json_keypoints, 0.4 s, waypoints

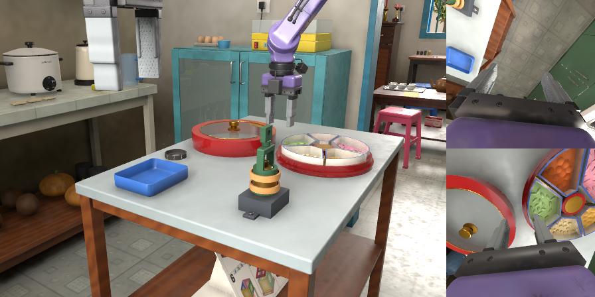R 476 -358 88, 0 0 -100, -93 36 0, 50. L 593 245 281, 0 0 -100, 0 100 0, 94. Base. Camera 375 671 339, 23 -92 -31, -97 -24 0
{"right": {"points": [476.8, -357.7, 207.7, 508.9, -370.5, 87.6, 443.7, -345.4, 87.8]}, "left": {"points": [593.2, 245.4, 401.2, 593.3, 302.4, 281.2, 593.3, 188.4, 281.2]}, "base": [0.0, 0.0, 0.000]}

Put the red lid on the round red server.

{"right": {"points": [608.1, -395.2, 209.5, 641.2, -405.9, 89.4, 574.7, -384.2, 89.5]}, "left": {"points": [594.4, 244.7, 400.7, 594.4, 301.8, 280.7, 594.5, 187.8, 280.7]}, "base": [-0.3, 0.0, 0.000]}
